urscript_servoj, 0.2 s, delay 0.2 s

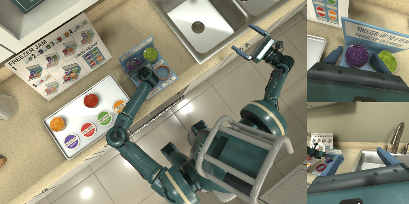R joints -7 27 57 139 -100 70 -25, 376 -396 294, 97 25 -7, 26 -95 16, 110. L joints 79 17 -91 83 -144 70 78, 625 30 79, 71 0 -71, 0 -100 0, 89. Torso joints 447. Base. Camera 258 185 1239, 13 -10 -99, -60 -80 0
servoj([-0.1172, 0.4766, 0.9986, 2.4215, -1.7466, 1.2146, -0.4425]) # right
rq_move(0) # right
servoj([1.3731, 0.2894, -1.5962, 1.4572, -2.5179, 1.2253, 1.3651]) # left
rq_move(48) # left
set_torso([0.447])
set_base([0.000, 0.000, 0.0000])

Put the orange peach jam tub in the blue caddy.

servoj([1.4305, 0.4507, -1.5803, 1.6216, -2.4577, 1.2514, 1.3335]) # left
